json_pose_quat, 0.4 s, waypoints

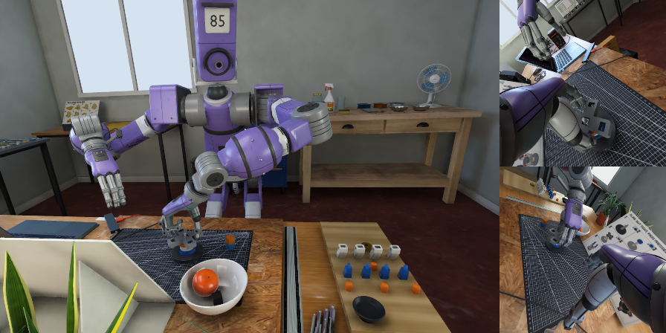R 416 -258 171, 0 -1 -100, 70 71 -1, 96, tips 15 -12 123, 21 106 124, 4 106 125, -13 107 122. L 467 -43 80, 0 0 -100, 12 99 0, 62, tips 15 -9 124, 24 -85 125, 7 -85 125, -10 -40 66. Base. Camera 1081 223 479, -94 -11 -32, -11 99 -4
{"right": {"position": [0.416, -0.258, 0.171], "rotation": [0.001, 0.380, 0.925, -0.003], "gripper": 0.096, "thumb": [0.015, -0.012, 0.123], "index": [0.021, 0.106, 0.124], "middle": [0.004, 0.106, 0.125], "ring": [-0.013, 0.107, 0.122]}, "left": {"position": [0.467, -0.043, 0.080], "rotation": [0.000, -0.059, -0.998, 0.000], "gripper": 0.062, "thumb": [0.015, -0.009, 0.124], "index": [0.024, -0.085, 0.125], "middle": [0.007, -0.085, 0.125], "ring": [-0.010, -0.040, 0.066]}, "base": [0.000, 0.000, 0.000]}

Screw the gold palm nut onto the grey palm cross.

{"left": {"position": [0.468, -0.008, 0.109], "rotation": [0.002, 0.038, -0.999, -0.004], "gripper": 0.061, "thumb": [0.015, -0.008, 0.124], "middle": [0.007, -0.086, 0.125]}}
